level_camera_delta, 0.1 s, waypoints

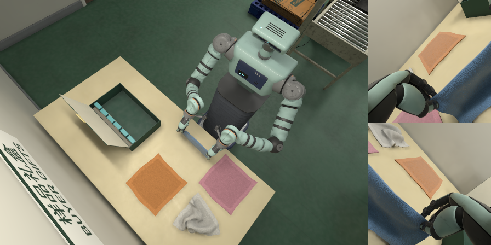R 77 1147 466, 1 100 1, -69 2 -72, 0, tips 14 33 103, 24 45 104, 3 48 105. L 233 1148 320, 1 100 2, 69 -3 73, 1, tips 12 -33 104, 19 -46 105, 3 -47 105. Base. Camera 1257, 7 91 41, 100 -7 0

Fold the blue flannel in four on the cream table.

R498481499504499496499t502525488i493487493m501490495 L497479497498500501499t504476488i497518491m501508496 B500500500
